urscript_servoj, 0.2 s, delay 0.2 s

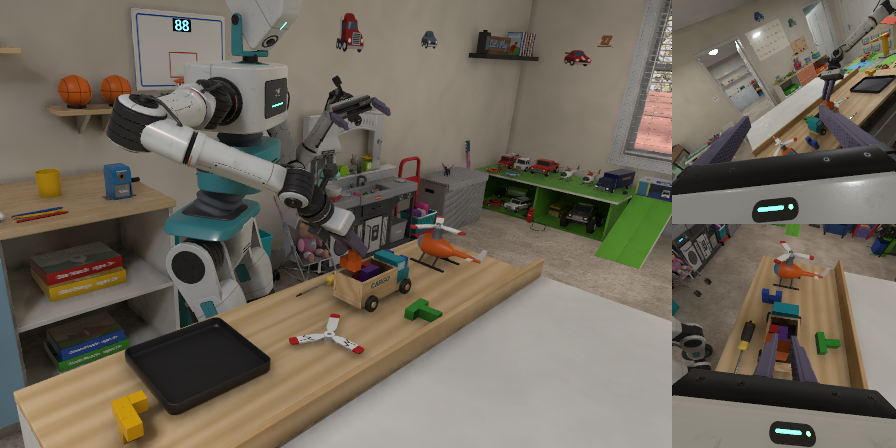R joints 55 92 -77 111 -51 37 -67, 433 -312 145, 40 62 -67, 84 -54 1, 22. L joints 6 21 32 137 -80 86 -47, 379 172 373, 48 -87 -11, -84 -42 -33, 128. Torso joints 366. Base. Camera 547 -1340 574, -15 93 -34, 98 18 6
servoj([0.9606, 1.6032, -1.3450, 1.9389, -0.8879, 0.6482, -1.1623]) # right
rq_move(211) # right
servoj([0.1015, 0.3730, 0.5642, 2.3984, -1.4030, 1.4943, -0.8150]) # left
rq_move(0) # left
set_torso([0.366])
set_base([0.000, 0.000, 0.0000])

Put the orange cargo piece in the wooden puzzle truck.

servoj([0.9365, 1.5793, -1.3633, 1.9184, -0.8774, 0.6166, -1.1988]) # right
rq_move(255) # right
set_base([0.000, 0.000, 0.0003])
